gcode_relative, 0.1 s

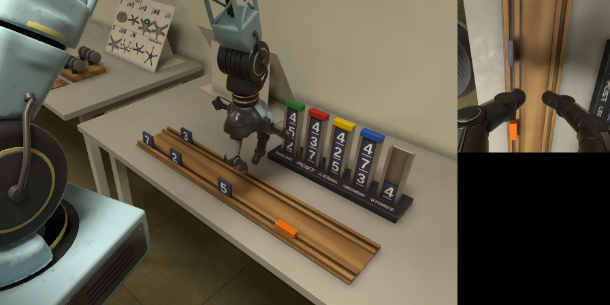R 600 -94 125, 11 -3 -99, 94 -32 11, 22, tips 0 -24 176, 30 125 157, 0 22 178, -30 125 157. Camera -118 -383 678, 74 36 -56, 43 -90 0

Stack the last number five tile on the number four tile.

G91 G1 X-3.1 Y14.6 Z-9.6 A0.0 B0.0 C0.0 S22.3
